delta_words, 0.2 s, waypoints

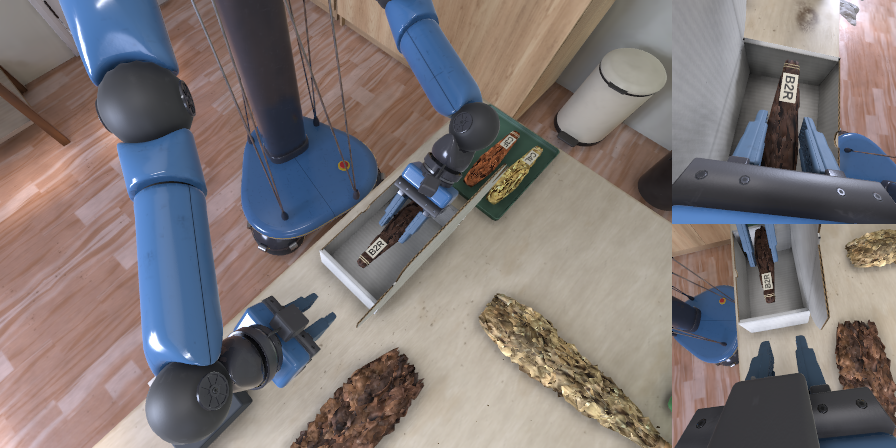R -39 528 76, 47 75 46, 70 0 -71, 30. L 104 615 248, -48 74 -47, -70 0 71, 40. Base. Camera 1440, -2 92 39, 100 2 0

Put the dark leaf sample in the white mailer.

R right 0 L right 1 down 44 tipaway 0 close 2 B500500500
